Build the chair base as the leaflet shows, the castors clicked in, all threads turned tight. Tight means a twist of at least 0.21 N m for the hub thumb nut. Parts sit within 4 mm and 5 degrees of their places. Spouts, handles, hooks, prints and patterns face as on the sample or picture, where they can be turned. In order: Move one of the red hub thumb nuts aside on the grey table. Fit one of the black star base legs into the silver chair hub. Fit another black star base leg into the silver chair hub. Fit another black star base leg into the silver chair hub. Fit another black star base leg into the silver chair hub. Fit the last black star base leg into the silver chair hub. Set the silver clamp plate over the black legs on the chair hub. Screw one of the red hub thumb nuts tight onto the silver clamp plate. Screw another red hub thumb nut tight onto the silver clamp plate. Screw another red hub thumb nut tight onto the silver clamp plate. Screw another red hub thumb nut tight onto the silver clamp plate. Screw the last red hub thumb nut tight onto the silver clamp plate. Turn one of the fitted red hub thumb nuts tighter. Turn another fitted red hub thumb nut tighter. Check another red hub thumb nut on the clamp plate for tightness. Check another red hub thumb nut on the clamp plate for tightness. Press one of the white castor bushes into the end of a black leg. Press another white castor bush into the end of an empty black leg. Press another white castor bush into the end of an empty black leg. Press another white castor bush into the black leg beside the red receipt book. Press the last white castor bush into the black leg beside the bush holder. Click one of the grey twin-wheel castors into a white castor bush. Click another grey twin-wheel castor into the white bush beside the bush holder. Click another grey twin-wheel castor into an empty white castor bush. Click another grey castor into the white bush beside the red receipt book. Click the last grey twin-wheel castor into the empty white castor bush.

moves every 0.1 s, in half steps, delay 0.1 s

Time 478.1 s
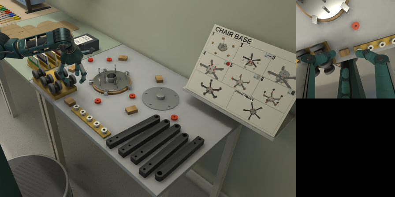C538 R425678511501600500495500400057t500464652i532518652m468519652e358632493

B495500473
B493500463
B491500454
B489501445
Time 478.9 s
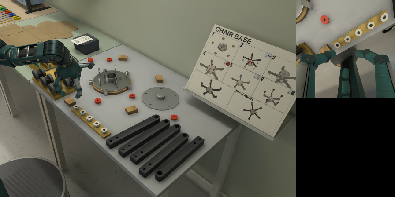C538 R428678482501600500471500404057t500464652i532518652m468519652e359632480

R498498498 B484501420
B484501418
B485501419
B485501421
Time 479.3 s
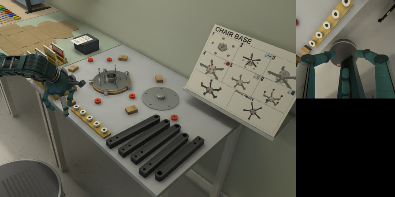C538 R423678454501600500449500414057t500464652i532518652m468519652e356632468

B485501424
B486501429
R500500500 B487501436
B489501443
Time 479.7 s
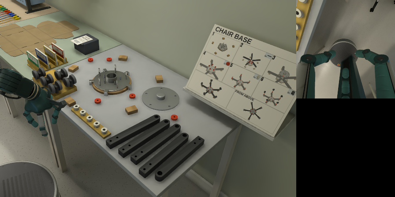C538 R414678429500600500431500427057t500464652i532518652m468519652e351632458

B490501451
B492501461
B494501472
R500500502 B496500482
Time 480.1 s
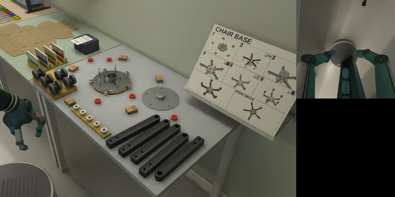C538 R404678414501600500421500439057t500464652i532518652m468519652e347632452

B499500491
R503500503 B506500491
B516500481
B529499464
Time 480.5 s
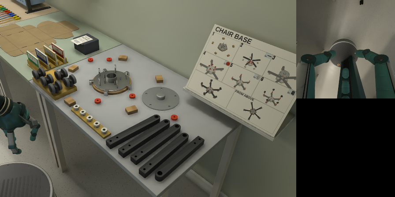C538 R402678411501600500419500442057t500464652i532518652m468519652e346632451

R506502499 B540498448
B549498438
B556497432
B560496426
